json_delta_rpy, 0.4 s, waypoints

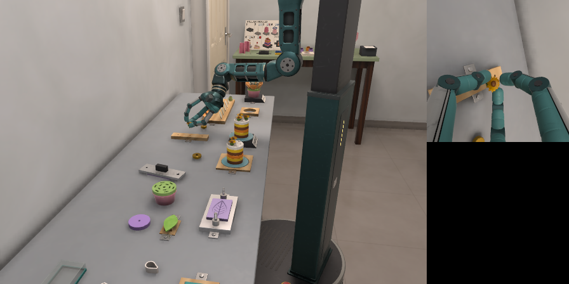R 370 203 76, 55 56 -62, 83 -39 39, 19, tips 0 -21 152, 11 6 150, -17 10 152. Base. Camera -411 1268 560, 49 -78 -40, -85 -53 -1

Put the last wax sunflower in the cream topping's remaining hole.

{"arm": {"position": {"x": -1.0, "y": 13.0, "z": 3.2}, "rotation": {"roll": 0.0, "pitch": 0.0, "yaw": -1.0}, "grip": 0.02, "thumb": {"thumb_x": 0.0, "thumb_y": 4.5, "thumb_z": -2.0}, "index": {"index_x": -1.0, "index_y": -1.0, "index_z": -1.0}, "middle": {"middle_x": 6.1, "middle_y": -4.1, "middle_z": -3.0}}, "base": {"forward": -0.1, "left": 0.0, "turn_left": 0.0}}
